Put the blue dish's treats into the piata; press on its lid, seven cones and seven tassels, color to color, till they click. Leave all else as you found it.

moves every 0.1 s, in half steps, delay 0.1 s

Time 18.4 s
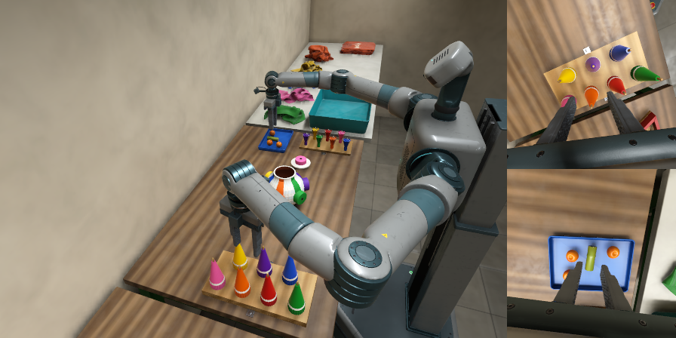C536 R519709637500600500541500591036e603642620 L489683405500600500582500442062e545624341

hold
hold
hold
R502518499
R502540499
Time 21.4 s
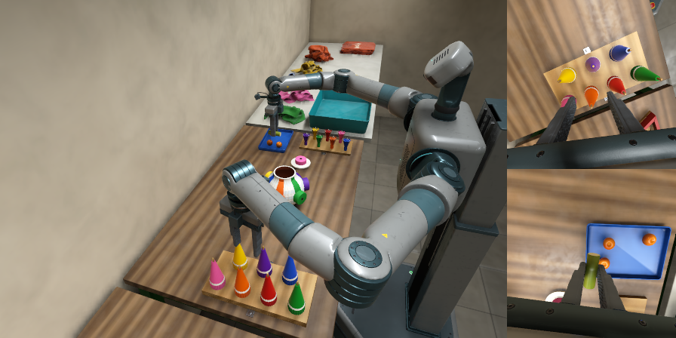C536 R520705608500600501542499591023e605642621 L489683405500600500582500442062e545624341

R510464345
R510462343
R510464343
R510462345
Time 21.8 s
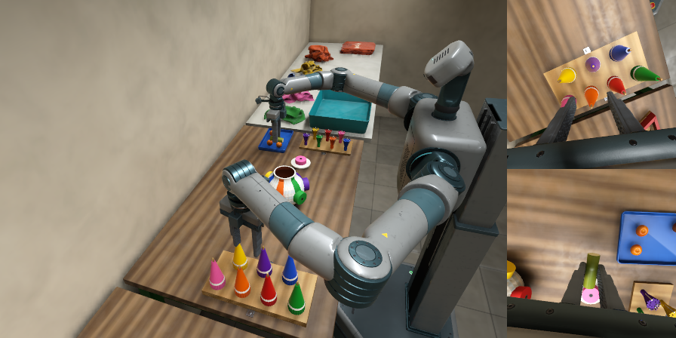C536 R521699579500600501542499591023e598638616 L489683405500600500582500442062e545624341

R513464346
R511462346
R511462346
R512466348e433478433
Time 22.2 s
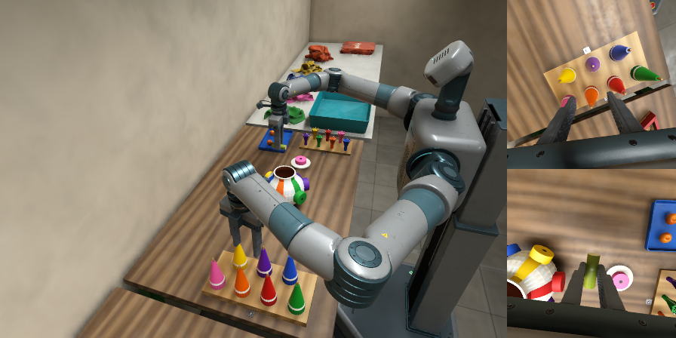C536 R522693557500600501542499591023e590636610 L489683405500600500582500442062e545624341

R511470353e432474427
R510478362e437482428
R509484371e437488423
R511492381e446492428
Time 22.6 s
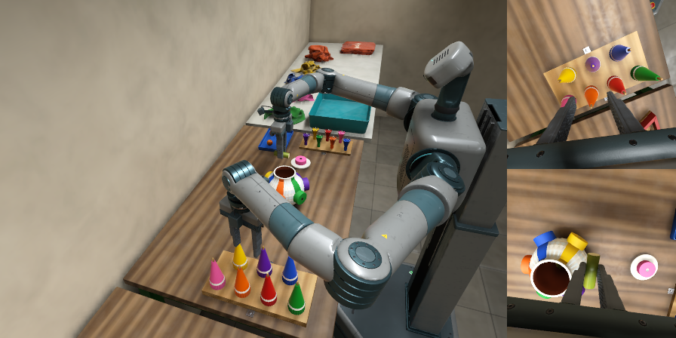C536 R524689530500600501542499591023e577631596 L489683405500600500582500442062e545624341

R508496390e451496431
R508500412
R507500433
R505500462
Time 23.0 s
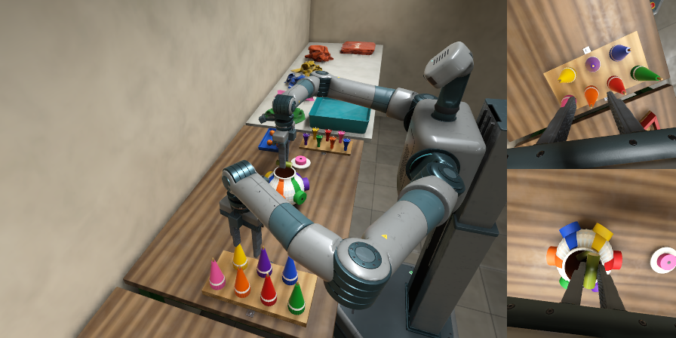C536 R525689515500600501542499591023e571631587 L489683405500600500582500442062e545624341

R504500482
hold
hold
hold
hold
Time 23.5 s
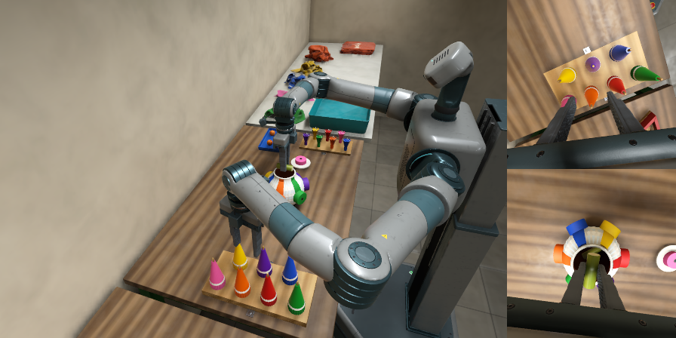C536 R525689512500600500542500591023e569631584 L489683405500600500582500442062e545624341

hold
R503498503
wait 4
R503502501
R503512501
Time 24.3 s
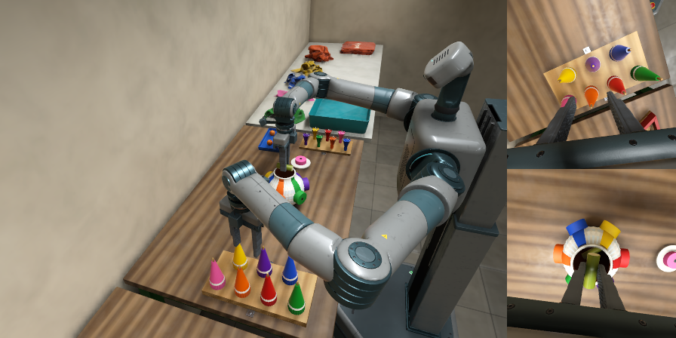C536 R525689512500600500542500591023e569631584 L489683405500600500582500442062e545624341

R501530502
R501550502
R501570502
R503582501
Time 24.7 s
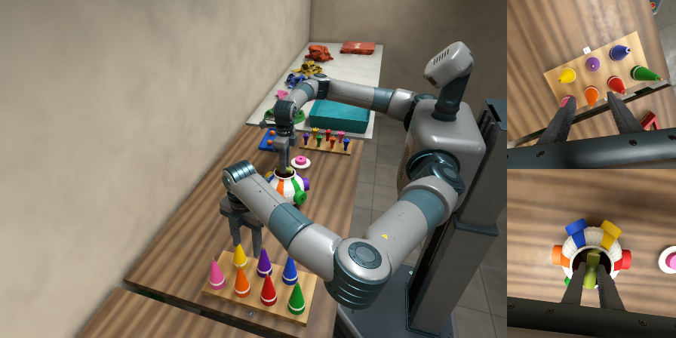C536 R525695512500600500542500591023e568635584 L489683405500600500582500442062e545624341

R503588501
R503590501
R503586501
R503580501
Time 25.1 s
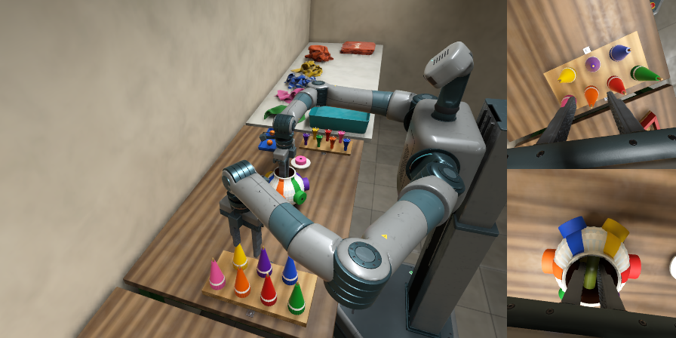C536 R525708512501600500542500591023e568642585 L489683405500600500582500442062e545624341

R504566500
R503548501
R503528501
R503514501501500502506
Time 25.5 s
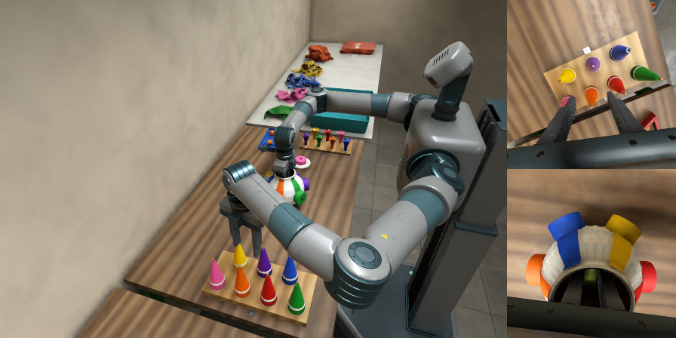C536 R525720512500600500542500591023e569650584 L489683405500600500582500442062e545624341

hold
hold
hold
hold
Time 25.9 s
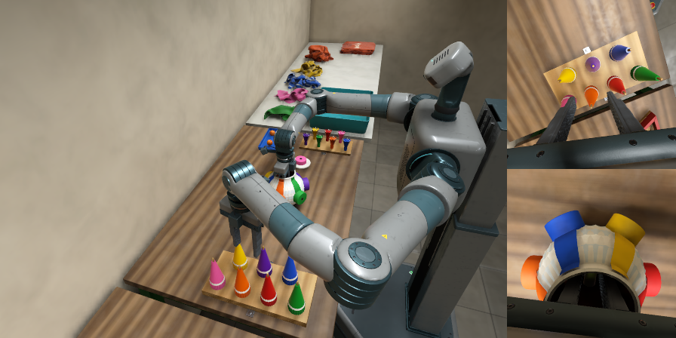C536 R525722512500600501542500591029e569650584 L489683405500600500582500442062e545624341

hold
R503476501
R503452501
R503418501
R503392501
R503374501
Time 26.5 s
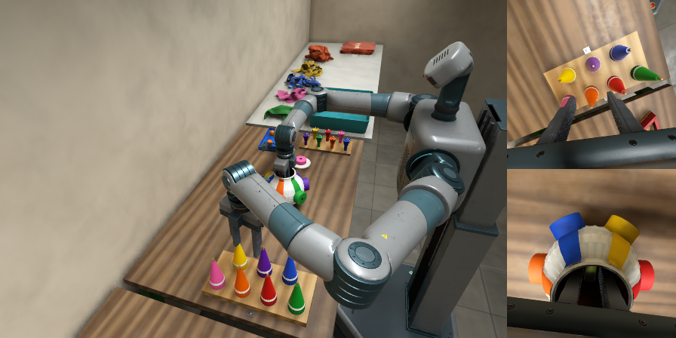C536 R525715512500600500542500591029e569647585 L489683405500600500582500442062e545624341

R501368504
R501370515
R500380534499500498516
R497410573
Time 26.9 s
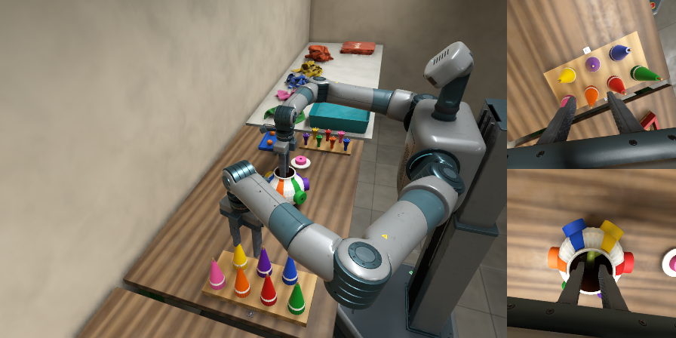C536 R524695513500600500541500591029e569635585 L489683405500600500582500442062e545624341

R494446609500502500500
R490486640
R488514656500502500500
R488530662500502500500
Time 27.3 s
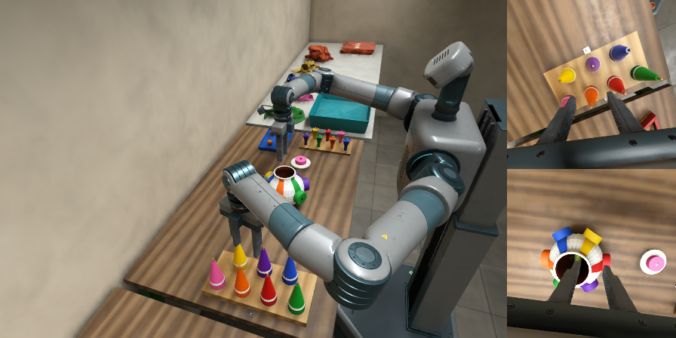C536 R523684531500600500542500591045e578630597 L489683405500600500582500442062e545624341

R488536662500504500500
R488538662e562522564
R489538664
R489538664
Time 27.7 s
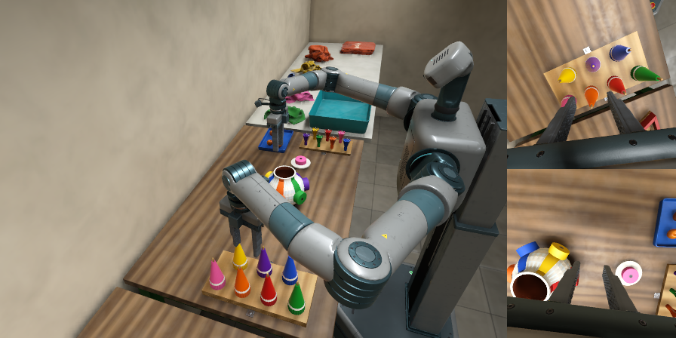C536 R520690558500600500544500590045e589634609 L489683405500600500582500442062e545624341

R489538664501502502500
R487538665
R487538665503504501500
R489538664
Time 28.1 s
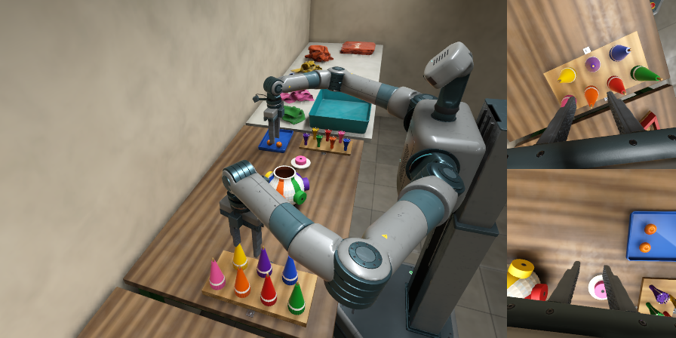C536 R518696581500600499544501590045e596637615 L489683405500600500582500442062e545624341

R488538662
R488540658
R489542647501502502500
R492540621
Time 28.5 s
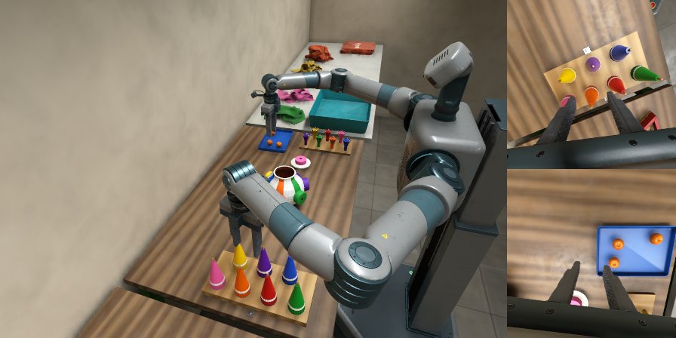C536 R515702608500600499545500589045e600640618 L489683405500600500582500442062e545624341

R493536586503502501500
R497524548
hold
R500502506
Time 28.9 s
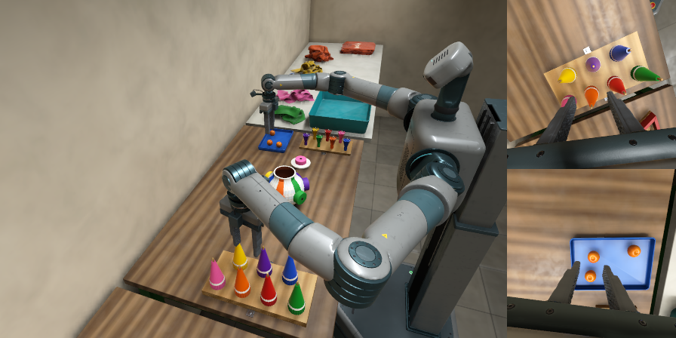C536 R514709625500600500546500589045e599643617 L489683405500600500582500442062e545624341

hold
hold
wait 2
R501498497
hold
